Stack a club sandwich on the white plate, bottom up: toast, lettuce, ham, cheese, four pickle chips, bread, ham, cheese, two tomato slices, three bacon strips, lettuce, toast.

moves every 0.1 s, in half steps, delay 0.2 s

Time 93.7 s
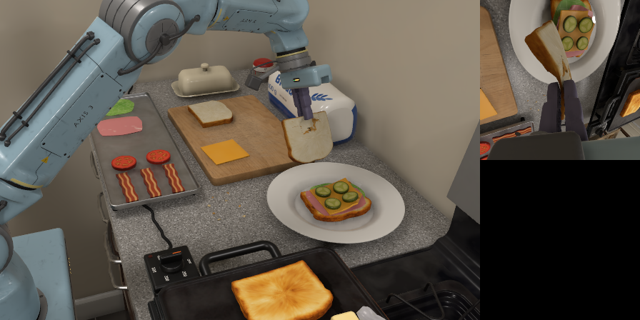C531 R535614478522591465551459425005e467554439

R550514440500526498500
R546518443498516498500
R533528462498508500500
R522536483
R510540497
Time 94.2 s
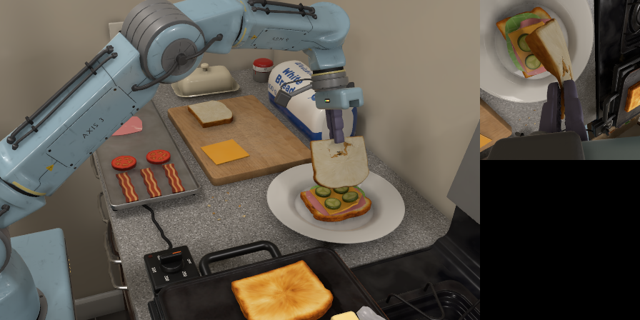C531 R547618463515591461533458415005e474560436

R499538506
R492532517
R488530529
R487536535
R488544533
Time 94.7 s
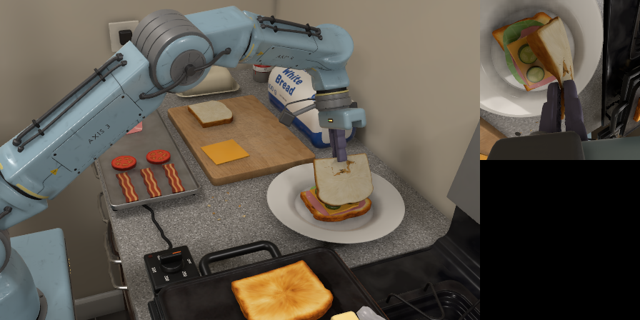C531 R547628466515591461533458416005e476563438

R491550525
R492552519e511522507
R495544511
R497536506500500500509
R499520504
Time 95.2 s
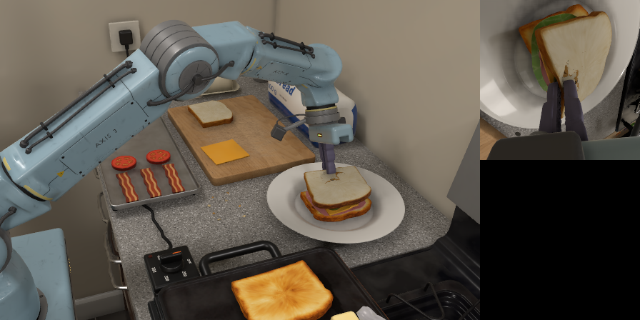C531 R545641472515591460533458416005e478569442

R500508502502500500519
R500502502
R497500506
hold
hold
